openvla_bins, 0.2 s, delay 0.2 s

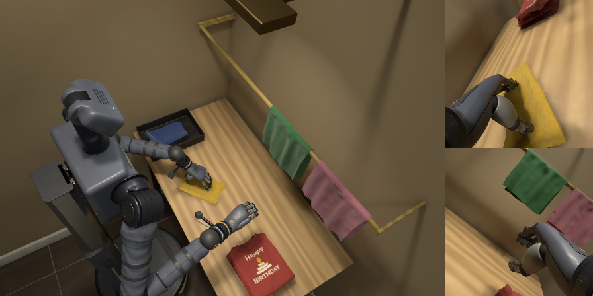R 95 263 1334, 45 12 88, 61 -77 -20, 45, tips 15 17 124, 21 77 125, 4 77 126, -13 77 122, -28 80 110. L -123 184 1636, -2 60 80, -94 -28 18, 94, tips 16 5 124, 21 -104 125, 4 -104 125, -13 -104 121, -28 -103 103. Base. Camera 2248, 4 -59 -81

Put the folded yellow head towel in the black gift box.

128 128 128 128 128 128 120 128 128 128 128 128 128 128 128 128 128 128 128 128 128 128 118 122 132 129 115 110 251 128 128 128 128 128 128 128 128 128 128 128 128 128 128 128 128 128 128
